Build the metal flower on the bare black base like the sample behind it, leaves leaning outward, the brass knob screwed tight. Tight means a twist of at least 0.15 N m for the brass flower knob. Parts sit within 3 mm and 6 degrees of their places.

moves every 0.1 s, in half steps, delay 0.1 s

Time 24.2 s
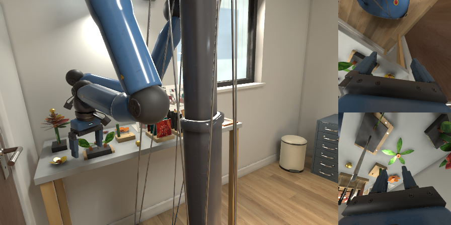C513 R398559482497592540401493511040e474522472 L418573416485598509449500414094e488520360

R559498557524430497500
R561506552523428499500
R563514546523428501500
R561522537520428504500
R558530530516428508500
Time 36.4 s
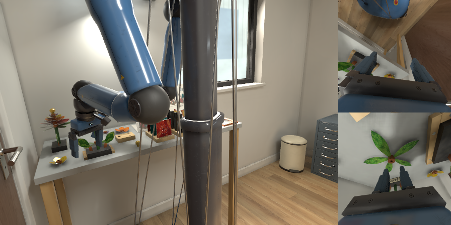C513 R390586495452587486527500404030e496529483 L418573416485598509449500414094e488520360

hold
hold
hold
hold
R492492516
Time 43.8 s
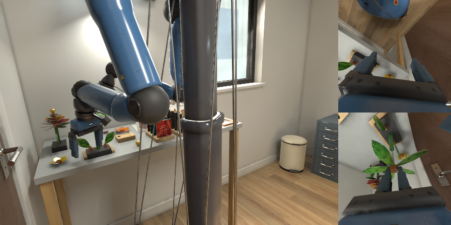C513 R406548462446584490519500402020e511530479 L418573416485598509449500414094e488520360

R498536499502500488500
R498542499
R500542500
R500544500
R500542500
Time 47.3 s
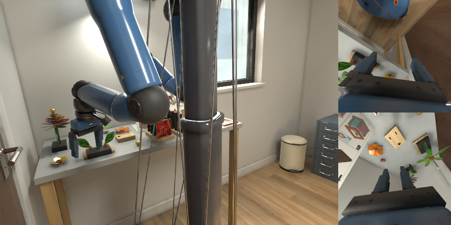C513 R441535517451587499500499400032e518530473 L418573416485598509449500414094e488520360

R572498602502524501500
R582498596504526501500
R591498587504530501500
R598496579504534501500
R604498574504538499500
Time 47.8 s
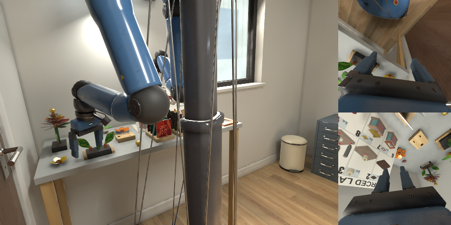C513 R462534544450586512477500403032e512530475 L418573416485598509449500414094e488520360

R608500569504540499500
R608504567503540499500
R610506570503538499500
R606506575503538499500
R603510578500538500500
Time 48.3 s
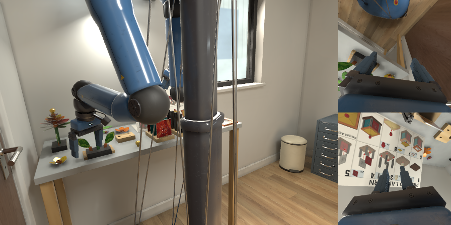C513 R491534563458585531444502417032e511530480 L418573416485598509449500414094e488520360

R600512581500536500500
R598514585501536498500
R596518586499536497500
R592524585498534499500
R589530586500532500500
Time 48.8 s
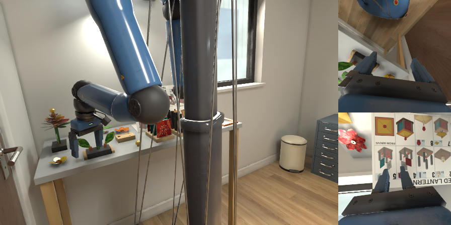C513 R518538585470585543420502440032e516529495 L418573416485598509449500414094e488520360

R588538586500532500500
R582548582498530499500
R577560578498528499500
R569574573500526500500
R561586564500524500500
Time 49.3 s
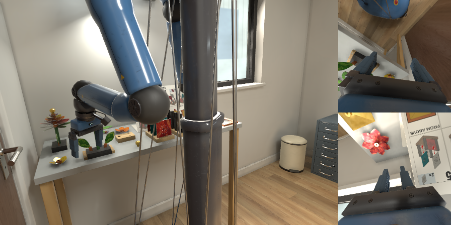C513 R541550608482586548406500465032e523524510 L418573416485598509449500414094e488520360

R548596552499520497500
R537604540499514497500
R523598525500510500500
R515584513
R506558506
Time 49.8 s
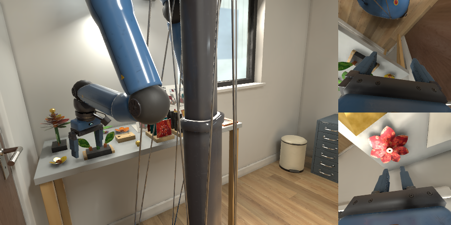C513 R553576621490587549402499480032e528519519 L418573416485598509449500414094e488520360

R502536501501502498500
R500520500
R500510500
R500504500
hold
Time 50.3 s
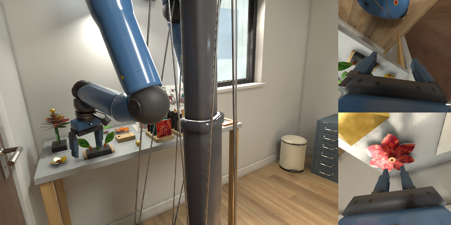C513 R553586622491587549402500481032e529518521 L418573416485598509449500414094e488520360

hold
hold
hold
R504520499
R507540498
R505540497
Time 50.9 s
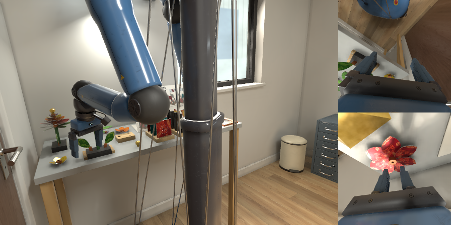C513 R554589622491587549402500481032e529517522 L418573416485598509449500414094e488520360

R501530498
R500516500
hold
hold
hold
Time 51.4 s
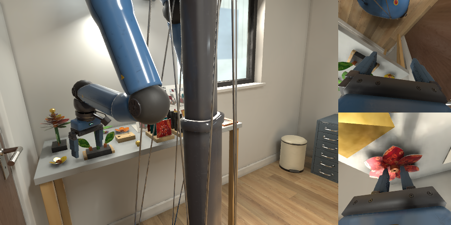C513 R554595622491587549402500481032e531516524 L418573416485598509449500414094e488520360

R500500500500500500468
R500500500
hold
hold
hold
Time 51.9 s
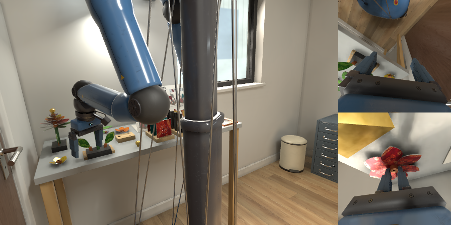C513 R554595622491587549402500481020e530516524 L418573416485598509449500414094e488520360

hold
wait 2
R500478500
R499452497
R498424493500498500500
R498402487502496501500
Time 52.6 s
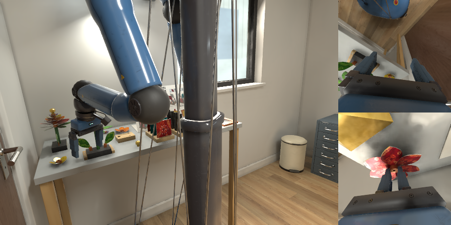C513 R554588621491587549402500481019e529517522 L418573416485598509449500414094e488520360

R497386476502496501500
R494382466504492499500
R490386454504488499500
R483390442504486499500
R476398431505484497500
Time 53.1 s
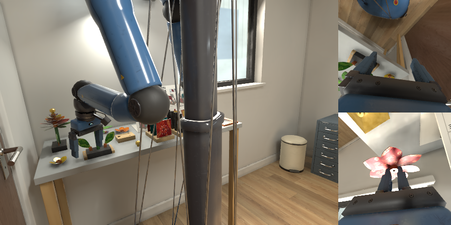C513 R553556612488585551403502474019e527522512 L418573416485598509449500414094e488520360

R467408422507480498500
R456420416507476498500
R443430412505472497500
R428446413503470499500
R414460417500468500500
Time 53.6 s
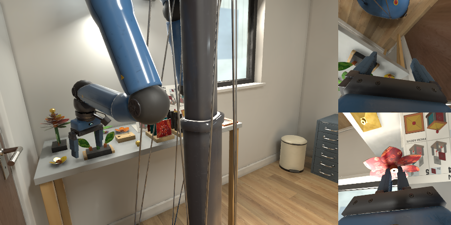C513 R541534589479582553411507455019e522527499 L418573416485598509449500414094e488520360

R400476427499468502500
R389490434497470501500
R380500442495470503500
R378506449494470504500
R378512454495470503500
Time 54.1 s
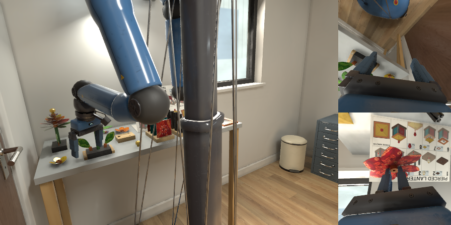C513 R511530570465583543427505432019e514530486 L418573416485598509449500414094e488520360

R380516454495472503500
R378518454493474502500
R378520454493474502500
R382522450494474500500
R385522445494474500500
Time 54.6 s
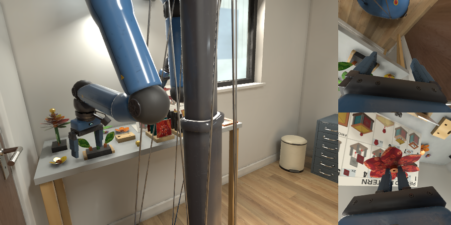C513 R478534557456585528447501415019e511530476 L418573416485598509449500414094e488520360

R387522442496476501500
R388522436496476499500
R394518427496476499500
R398514420498476499500
R407512412498476499500
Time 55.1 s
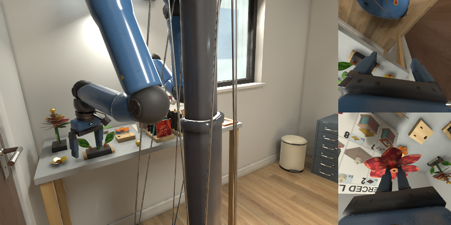C513 R449540539453587515467499406019e515530474 L418573416485598509449500414094e488520360

R413510406500478500500
R420506398499478502500
R424502393499478502500
R431500391501480503500
R436498386501482504500
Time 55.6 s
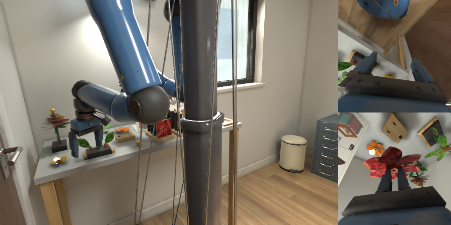C513 R426541511451587506486500401019e517530476 L418573416485598509449500414094e488520360

R440498383499482504500
R444496383499480504500
R449494380501482504500
R454494384500484506500
R464494400498486506500
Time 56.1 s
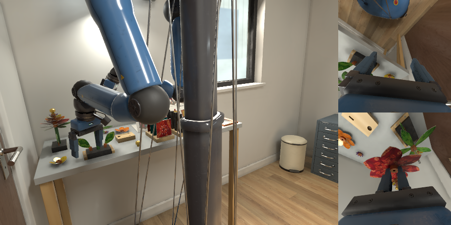C513 R412540479448585500502501400019e512530479 L418573416485598509449500414094e488520360

R474496420497488503500
R482496446499492502500
R490498467499496502500
R495500484
hold
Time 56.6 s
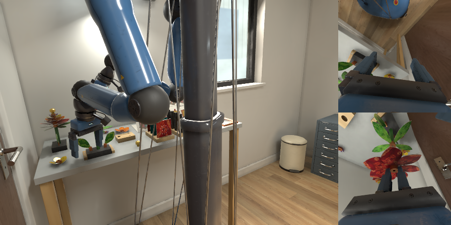C513 R407540463446584495509500400019e507530478 L418573416485598509449500414094e488520360

hold
hold
R501500498
R499500496
R499500497
hold
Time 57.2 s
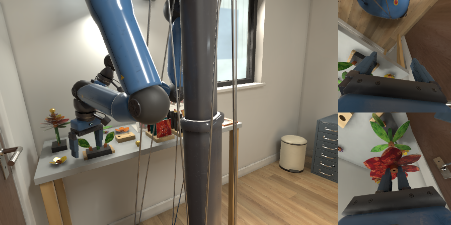C513 R406540462446584495510500400019e506530478 L418573416485598509449500414094e488520360

hold
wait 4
R500510500
R502522501
R502522501
R500514500
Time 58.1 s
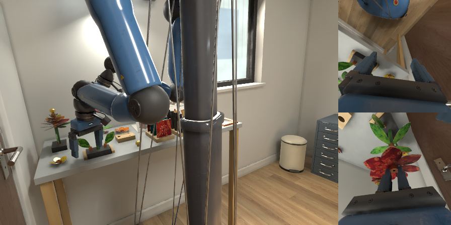C513 R406543463446584495510500400019e508530478 L418573416485598509449500414094e488520360

R503512499
R503514499
R500516500
R502514501
R502508501
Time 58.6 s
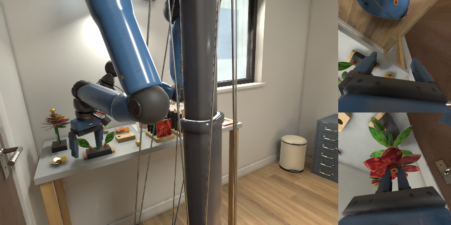C513 R406547462446584495510500400019e510530479 L418573416485598509449500414094e488520360

hold
hold
hold
R500514500500498494500
R498530499501498490500
R498534499501500492500
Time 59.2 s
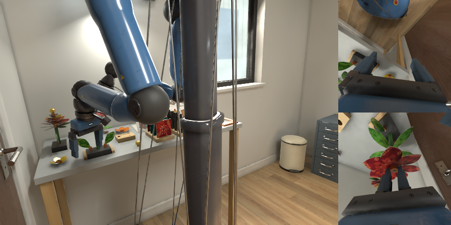C513 R406549462447585495510500401019e510530479 L418573416485598509449500414094e488520360

R500534500
R500534500
R500532500
R502524501
R502516501
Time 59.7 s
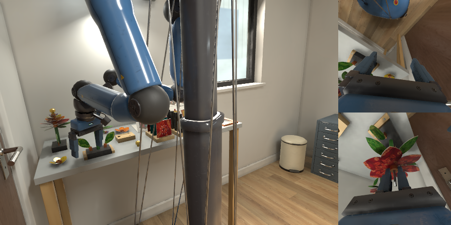C513 R406559462450587495510500401019e511530479 L418573416485598509449500414094e488520360

R500508500
hold
hold
R500500500500500500512
R500500500
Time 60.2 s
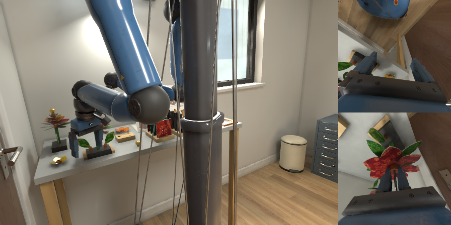C513 R406561462450587495510500401020e512530479 L418573416485598509449500414094e488520360

hold
hold
hold
hold
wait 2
R511482499
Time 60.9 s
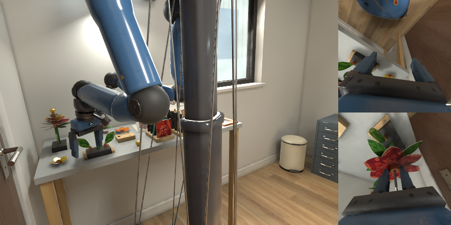C513 R406561463450587495510500401031e512530479 L418573416485598509449500414094e488520360

R521464501500500500497
R530452506500502500500
R537448514501504498500
R542464537502514494500
R540488564501524492500
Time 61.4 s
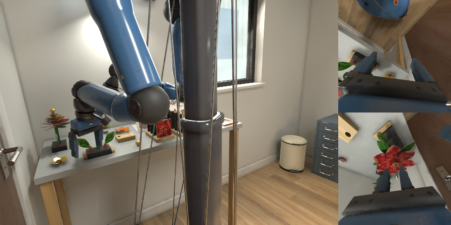C513 R414550465451587496507500400028e515530480 L418573416485598509449500414094e488520360

R529518590501534492500
R519540607501540492500
R505552613501542496500
R490558613502544501500
R483560610503542503500
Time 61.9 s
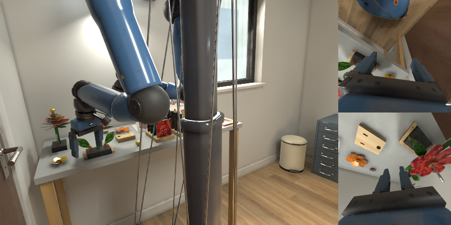C513 R419559492458590512473500404028e520530478 L418573416485598509449500414094e488520360

R481560609503540505500
R484558613503542505500
R488556612504542506500
R493556611504540506500
R496554608503540503500
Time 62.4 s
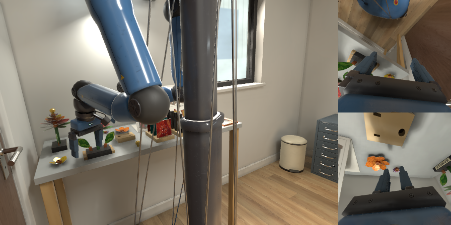C513 R415575523462588530438500422028e513530478 L418573416485598509449500414094e488520360

R500544590504534501500
R502534570502526501500
R501522547501518503500
R502512526501510503500
R502506513502504501500
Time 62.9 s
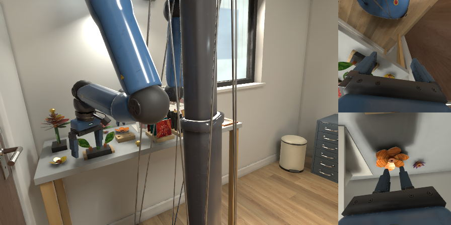C513 R415585543470587540420500440028e504530483 L418573416485598509449500414094e488520360

R499502508500502500500
R499500504500502500500
hold
R501502498
hold
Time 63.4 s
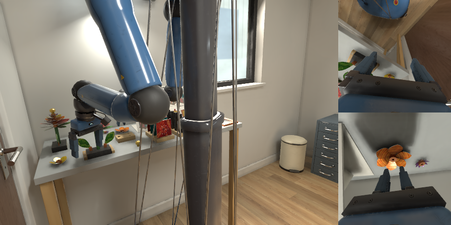C513 R415585544471587541419500442028e503530483 L418573416485598509449500414094e488520360

hold
hold
R500520500
R500538500
R500538500
R500530500
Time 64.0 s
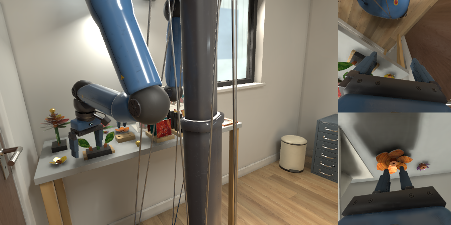C513 R415590544471587541419500442028e503530483 L418573416485598509449500414094e488520360

R500516500
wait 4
R500500500500500500472
hold
hold
hold
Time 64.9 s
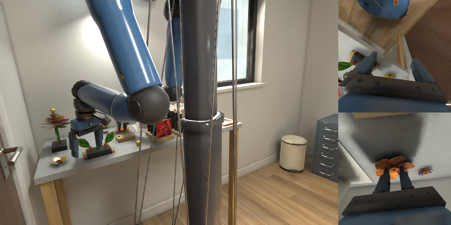C513 R415594544471587541419500442028e502530484 L418573416485598509449500414094e488520360

hold
hold
hold
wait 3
R499482489500496500500
R498462474500492500500
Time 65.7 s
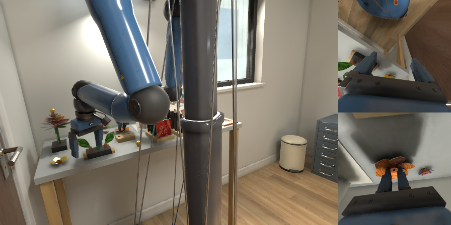C513 R415594544470587540419500441019e502530484 L418573416485598509449500414094e488520360

R496444448500486500500
R493432424500478500500
R492422409500470500500
R491416405500468500500
R493412407500466500500
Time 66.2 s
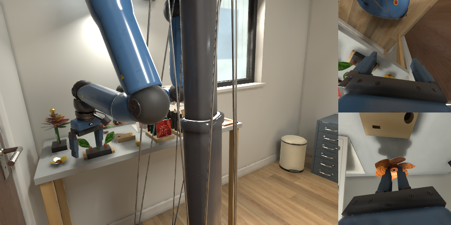C513 R414576525463586534432500426019e510530479 L418573416485598509449500414094e488520360

R493408411501462498500
R495404414501458498500
R495404414498454499500
R490416402499452502500
R484434389499452502500
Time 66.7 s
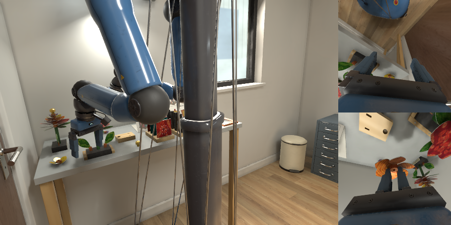C513 R412550500453586518466501406019e513530479 L418573416485598509449500414094e488520360

R479452379499454504500
R477466377498458506500
R481480393499466504500
R484488415499474504500
R488494441499482502500
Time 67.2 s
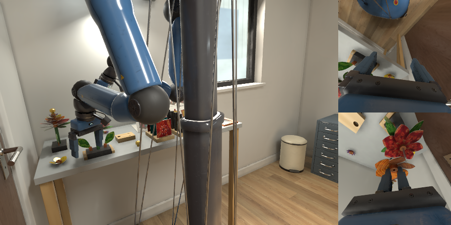C513 R408540470447585499502500400019e508530479 L418573416485598509449500414094e488520360

R495498465499490502500
R497498482499494502500
R498500493
R497500497
hold
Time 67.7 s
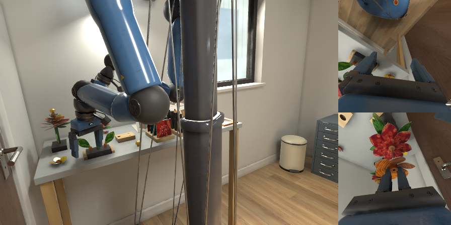C513 R406539463446584495510500400019e506530478 L418573416485598509449500414094e488520360

hold
hold
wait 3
R502510501
R502520501
R502522501
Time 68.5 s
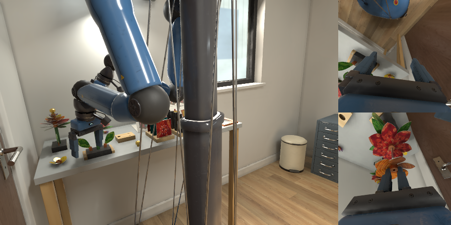C513 R406540462446584495510500400019e507530478 L418573416485598509449500414094e488520360

R500516500
R503514499
R503514499
R502514501
R502514501
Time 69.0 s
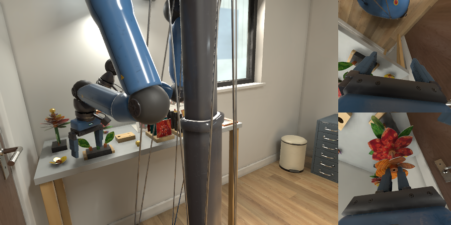C513 R406545462445584495510500400019e510530479 L418573416485598509449500414094e488520360

hold
R502502501
hold
hold
R500516500500500494500
R500532500502500488500
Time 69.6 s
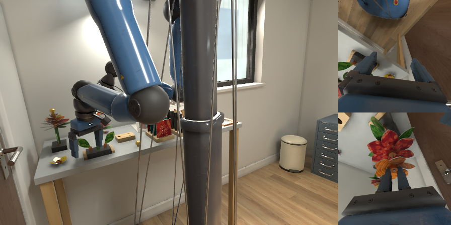C513 R406547462445584495510500400019e510530479 L418573416485598509449500414094e488520360

R500536500501500492500
R500534500
R500526500
R500516500
R500508500
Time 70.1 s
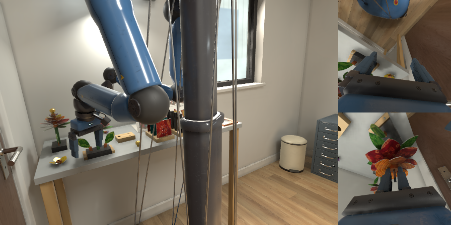C513 R406556462450587495510500400019e510530479 L418573416485598509449500414094e488520360

hold
hold
R500500500500500500511
hold
hold
hold
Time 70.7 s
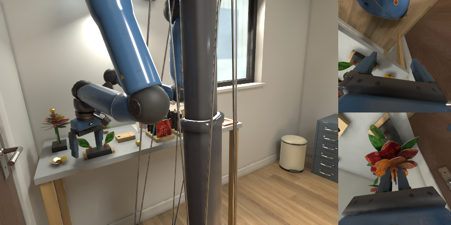C513 R406557462450586495510500400025e511530479 L418573416485598509449500414094e488520360

hold
hold
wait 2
R510484501 L482496509498500499496
R520468502 L461492517
R527458509 L436482521499498497500
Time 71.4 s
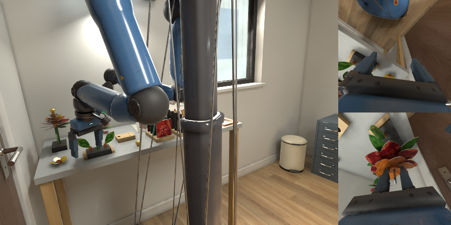C513 R407556462450586495510500400030e511530479 L417573417485598509449500414094e487521361

R534454518501500498500 L415472522497498497500
R544454540501500496500 L400476528
R551460563500500494500 L391488536
R551468582500500494500 L393508545502498501500
R543476592499500496500 L398528553503498503500
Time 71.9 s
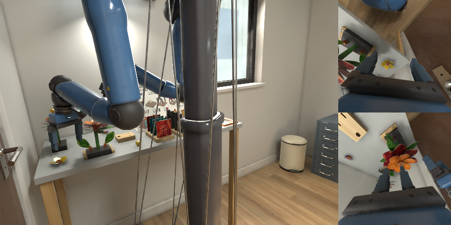C513 R418544471452588495510500401030e516530479 L393568424487599507450500413090e467529380

R531480584499500502500 L410544561503500505500
R520482568500500506500 L426552564503500505500
R512486546503502505500 L454554556
R508492528501502503500 L481552544500498500500
R504496512 L498542527
